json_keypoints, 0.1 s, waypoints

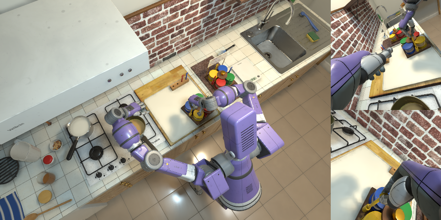R 465 -15 185, -2 1 -100, 99 14 -2, 0, tips 16 37 124, 16 52 126, 6 45 63, -11 43 55. L 558 333 299, 0 -10 -100, -31 95 -9, 0, tips 65 -95 80, 23 -80 105, 5 -84 111, -13 -79 106. Base. Camera 96 435 1411, 33 -21 -92, -53 -85 1
{"right": {"points": [467.5, -15.6, 305.4, 455.6, -16.1, 185.6, 475.4, -13.4, 185.3], "thumb": [15.7, 37.3, 124.0], "index": [16.5, 52.0, 125.6], "middle": [6.1, 44.8, 63.0], "ring": [-10.7, 43.3, 55.3]}, "left": {"points": [557.6, 344.0, 418.8, 554.7, 342.0, 298.4, 561.0, 323.1, 300.3], "thumb": [64.9, -95.2, 80.0], "index": [22.8, -80.1, 104.7], "middle": [4.9, -84.0, 110.8], "ring": [-13.3, -78.5, 105.8]}, "base": [0.0, 0.0, 0.000]}

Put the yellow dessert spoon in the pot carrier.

{"right": {"points": [468.0, -13.2, 297.7, 455.8, -14.8, 178.0, 475.6, -12.1, 177.6], "thumb": [18.2, 49.0, 120.1], "index": [18.8, 40.5, 121.2], "middle": [6.1, 44.9, 62.9], "ring": [-10.7, 43.3, 55.2]}, "left": {"points": [558.0, 344.7, 419.2, 554.8, 342.3, 298.8, 561.1, 323.4, 300.7], "thumb": [64.9, -95.2, 79.9], "index": [22.6, -80.6, 105.1], "middle": [4.9, -84.6, 111.1], "ring": [-13.6, -78.2, 106.2]}, "base": [-0.1, -0.5, 0.000]}
